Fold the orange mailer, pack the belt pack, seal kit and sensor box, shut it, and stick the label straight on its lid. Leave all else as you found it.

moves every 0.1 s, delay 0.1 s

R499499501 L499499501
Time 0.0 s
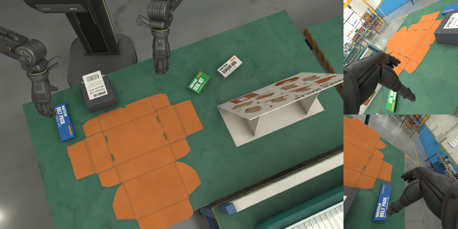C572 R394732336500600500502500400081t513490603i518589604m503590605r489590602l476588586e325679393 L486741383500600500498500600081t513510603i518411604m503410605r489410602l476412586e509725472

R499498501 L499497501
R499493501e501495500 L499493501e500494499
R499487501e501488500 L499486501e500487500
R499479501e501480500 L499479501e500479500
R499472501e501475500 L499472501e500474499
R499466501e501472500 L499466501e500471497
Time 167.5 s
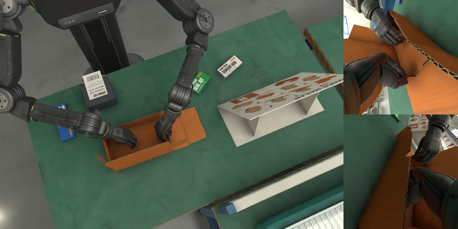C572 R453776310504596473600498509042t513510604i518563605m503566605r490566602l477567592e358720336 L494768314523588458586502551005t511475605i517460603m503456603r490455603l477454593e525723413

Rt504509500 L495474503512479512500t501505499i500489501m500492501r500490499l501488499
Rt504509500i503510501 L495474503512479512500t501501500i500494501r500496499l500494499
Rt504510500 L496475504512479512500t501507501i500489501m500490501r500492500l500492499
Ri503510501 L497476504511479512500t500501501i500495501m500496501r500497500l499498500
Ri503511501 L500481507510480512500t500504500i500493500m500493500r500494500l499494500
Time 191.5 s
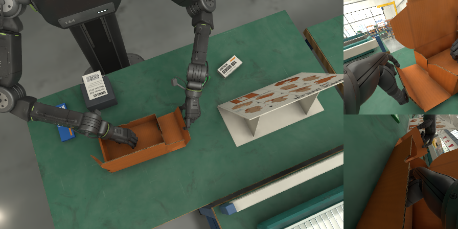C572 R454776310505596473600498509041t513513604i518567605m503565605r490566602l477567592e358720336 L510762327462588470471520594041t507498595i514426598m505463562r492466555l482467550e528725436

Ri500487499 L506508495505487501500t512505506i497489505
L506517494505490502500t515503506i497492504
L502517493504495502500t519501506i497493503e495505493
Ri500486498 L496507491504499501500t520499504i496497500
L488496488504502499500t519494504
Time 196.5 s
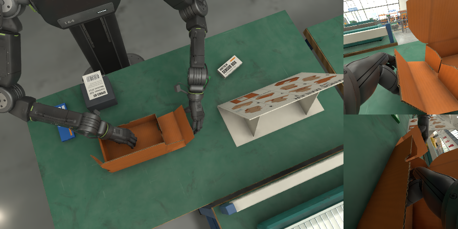C572 R453776310505596473600498510036t513515604i517563605m503565605r490566602l477567592e358720336 L513768326459584464452513587074t513504604i517418605m503418605r489417602l477417588e521731436

Rt510497501i502517500 L485485493498504490500t500502500i500499500m500499500r500499500l500499500
Ri501518500 L485486493497505490500t501501500m500501500r500501500l500499500
Rt509496501 L485488493496505490500t502503500i500498500m500498500r500498500l500497498
Ri502518500 L486491493495504490500t503502500i500500501m500499500r500499500l500498499
Rt509496501 L486494493495504490500t505504499i500499500m500498500r500498500l500498499
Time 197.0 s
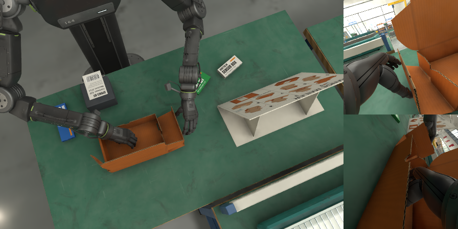C572 R453776310504596473600498509039t513515604i517567605m503565605r490566602l477567592e358720336 L507762324468587463460523589076t509504605i518416605m503416605r489416602l477417588e520733435

Rt509495501i502515500 L486495493494503491500l500499500
Ri502513500 L486496493494503491500t507504499i500498499m500498500r500498500l500499499
L485497493494504491500t507503500i500499500m500501500r500501500l500501500
Rt509495501i502510500 L484498493495505491500t508503500i500498500m500498500r500499500l500499499
L482499492496505492500t509502500i500500501m500501500r500501500l499499499
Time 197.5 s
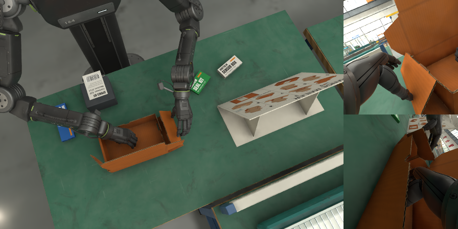C572 R453776310505596473600498509042t513514604i517571605m503565605r490566602l477567592e358720336 L503758322478588458469535589081t509508603i518414605m503415605r489415602l477418589e517735435

Ri502506500 L480499491497506493500t510503499i500499500m500498500r500498500l499496498
Rt510495501i502504501 L478499490498507493500t511500500i500501500m500500501r500499500l499497499
Ri502502501 L479499490499508494500t509501499i500499499m500497500r500497500l499496498
Ri502500501 L482500491499508494500t508498500i500499500m500501500r500501500l500499499
Ri502499500 L484502492500507495500i500497499m500498499r500498500l500498499
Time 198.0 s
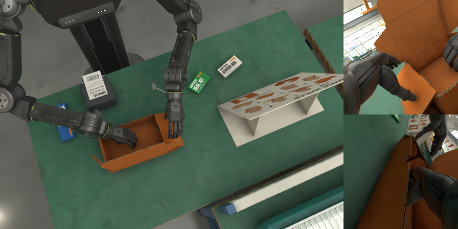C572 R453775310505596473600497509044t513513605i518573606m503565605r490566602l477567592e358720336 L496757320483589457481540590081t513511602i518414605m503413606r489412602l476415587e516736432

Ri502498500 L485504492500507495500t507495502i500500501m500502500r500501500l501500500
Ri502497500 L485505492500506496500t508495501i500499500m500497500r500497500l500498499
Ri502497500 L485506492500506496500t507496501
Rt509497501i502496500 L487506492500505497500t511495501
Ri502495500 Lt511495502
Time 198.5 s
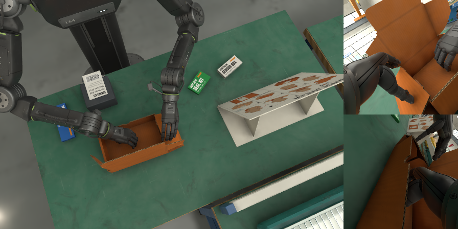C572 R454776310505596473600498509044t513512605i518571606m503565605r490566602l477567592e359720336 L492756318484590459492540591081t509512602i518412605m503411605r489410602l477413586e518734428

Ri501494500 L494507495499501500500t511494502
Rt509498500i501493500 Lt510493502
Rt509499500i501492500 Lt509492502
Ri501491499
Ri501490499 Li500501501m500502500r500502500l500501500
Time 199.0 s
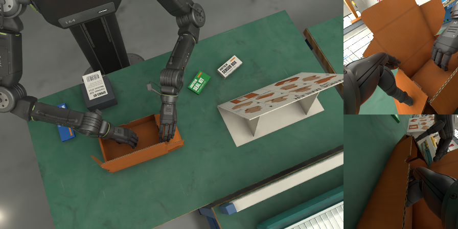C572 R454776310505596473600498509045t512511605i518571605m503565605r490566602l477567592e359720336 L490756318485591460497540592081t506514600i518411604m503411605r489410602l476413586e518733427

Rt508500501i501489500 L501506497499497503500t510492503i500501500m500501500
Ri501488500 L506505499501494505500i500502500m500502500r500503500
Rt508501501i501487500 L511505501502491507500t510491503i500501500r500501500
Ri501486499 L515504502503490508500t509492503m500502500r500501500l499499499
L517503503503489508500t506492503r500501500
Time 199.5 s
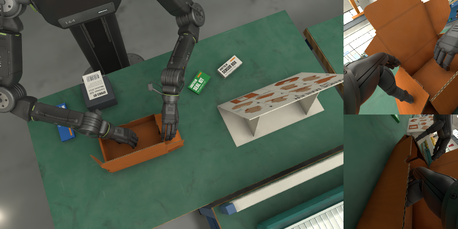C572 R454776310505596473600498509044t512511605i518570606m503565605r490566602l477567592e359720336 L492756319483591461491538592081t509511601i518414605m503413605r489413602l477416588e518734427

Rt508502500i501485498 L518502503504489508500t505494502i500501501m500502500r500502500
Ri501484498 L519501504504489508500t502496502l500498499
L520501505504489508500i500502500r500500499l500498499
Rt507503501i500485499 L522504506504489510500t499499501i500502500m500501500r500501500
Ri500485499 L525507507504490512500t500500501i500500499l500499500
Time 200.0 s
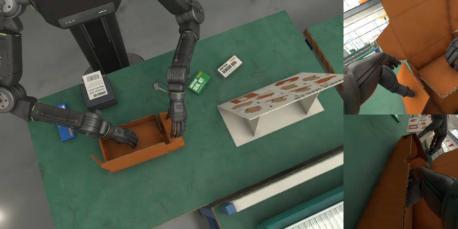C572 R454776310505596473600498509043t513511604i518567605m503565605r490566602l477567592e359720336 L498756321479590463475532592077t514504604i518415606m503415605r489415602l477417588e518734431

L528510507504490513500i500501500m500501500
Rt507504500 L530512507503490514500t500501500
L530516507502491515500t499497500i500503501m500501500r500501500
Rt507505500i500490499 L531521508501492515500t499492501i500505501m500502500
L528528507499495515500t500487501i500507501m500503500
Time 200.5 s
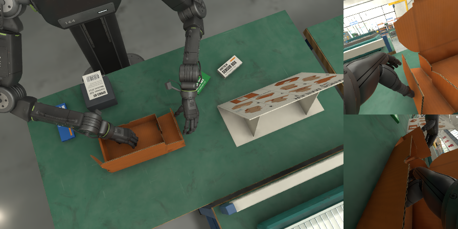C572 R454776310505596473600497509041t512511605i518563605m503565605r490566602l477567592e359720336 L509760325468587463459522588075t513504605i518417605m503416605r489416602l477416588e520733435

Rt507506500i500491499 L524533506497498513500t500503499i500498499m500501500
L518530504497500510500m500499500
Ri501492499 L512520502i500495499
Rt508507500
hold
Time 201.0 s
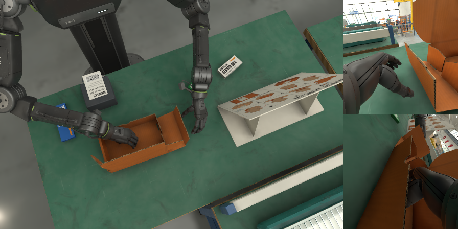C572 R454776310505596473600497509041t512511604i518564605m503565605r490566602l477567592e359720336 L517770328455579460453517586074t513503605i518417605m503417605r489416602l477416588e523730439

Ri500493499 L500502498500500500500
Rt507507500
hold
Rt508507500
Ri501493500
Rt508508500 L499501497
L498501497
hold
Ri500493501
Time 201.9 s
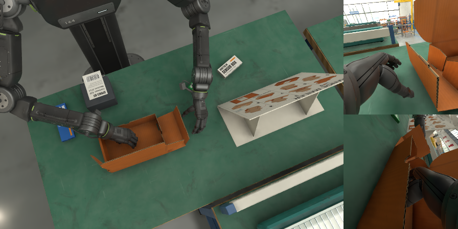C572 R454776310505596473600498509040t512512604i518565605m503565605r490566602l477567592e359720336 L517770328455579459453517586075t513504604i518417605m503417605r489416602l477416588e523730439

hold
Ri500494501
Rt508508500
Ri501495500
L498502497500499500500t500501500
